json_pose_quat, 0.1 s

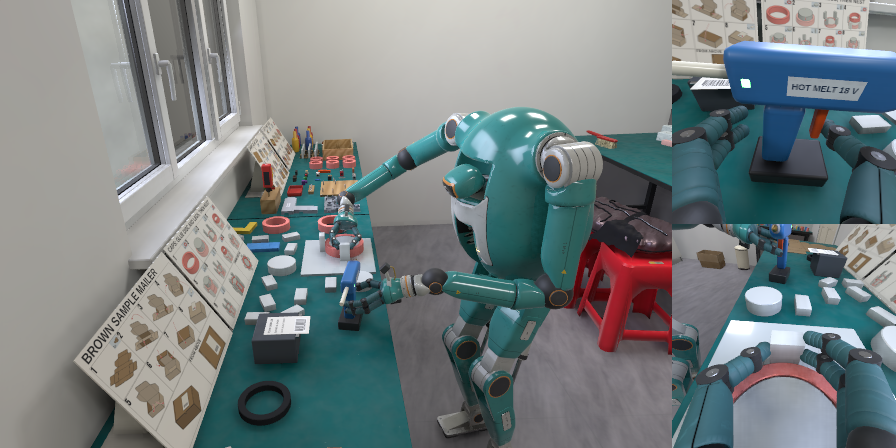R 422 -312 65, 28 87 -41, 96 -24 14, 32, tips 0 -22 146, 12 29 146, -12 25 146. L 511 63 85, 88 -39 -27, -41 -91 1, 78, tips 0 48 145, 12 -47 146, -12 -47 146. Base. Camera 805 1097 761, -22 -89 -39, -97 26 -4
{"right": {"position": [0.422, -0.312, 0.065], "rotation": [0.285, -0.637, -0.548, -0.462], "gripper": 0.032, "thumb": [0.000, -0.022, 0.146], "index": [0.012, 0.029, 0.146], "middle": [-0.012, 0.025, 0.146]}, "left": {"position": [0.511, 0.063, 0.085], "rotation": [0.128, 0.779, -0.164, 0.592], "gripper": 0.078, "thumb": [0.000, 0.048, 0.145], "index": [0.012, -0.047, 0.146], "middle": [-0.012, -0.047, 0.146]}, "base": [0.000, 0.000, 0.000]}

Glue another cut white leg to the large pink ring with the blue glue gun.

{"right": {"position": [0.423, -0.311, 0.064], "rotation": [0.284, -0.637, -0.548, -0.461], "gripper": 0.017, "thumb": [0.000, -0.013, 0.143], "index": [0.012, 0.024, 0.145], "middle": [-0.012, 0.015, 0.144]}, "left": {"position": [0.512, 0.063, 0.085], "gripper": 0.074, "thumb": [0.000, 0.045, 0.145]}}
